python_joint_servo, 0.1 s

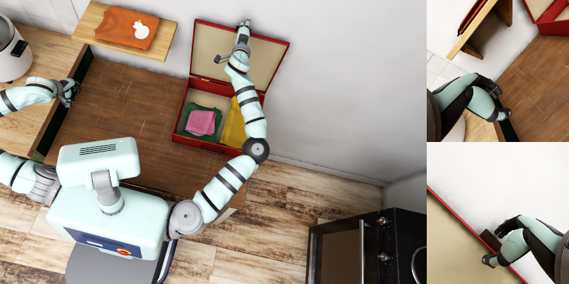R joints 108 59 -73 67 48 -43 73, 788 -240 1229, 75 0 -66, 66 0 75, 48, tips 12 8 104, 18 70 106, 3 70 106. L joints 42 110 -13 131 109 -77 74, 439 323 1043, 0 0 -100, -100 0 0, 32, tips 13 -17 104, 18 -62 105, 3 -61 105. Torso joints 188. Base. Camera -31 -221 2036, 40 -2 -92, 23 -96 12
right.servo_j([1.880, 1.033, -1.276, 1.170, 0.842, -0.746, 1.267])
right.gripper.move(0.048)
right.move_thumb(0.012, 0.008, 0.104)
right.move_index(0.018, 0.070, 0.106)
right.move_middle(0.003, 0.070, 0.106)
left.servo_j([0.727, 1.922, -0.225, 2.278, 1.901, -1.341, 1.286])
left.gripper.move(0.032)
left.move_thumb(0.013, -0.017, 0.104)
left.move_index(0.018, -0.062, 0.105)
left.move_middle(0.003, -0.061, 0.105)
torso.move(0.188)
base.move(0.000, 0.000, 0.000)

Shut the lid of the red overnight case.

right.servo_j([1.880, 1.025, -1.277, 1.154, 0.842, -0.738, 1.259])
left.move_thumb(0.013, -0.017, 0.105)
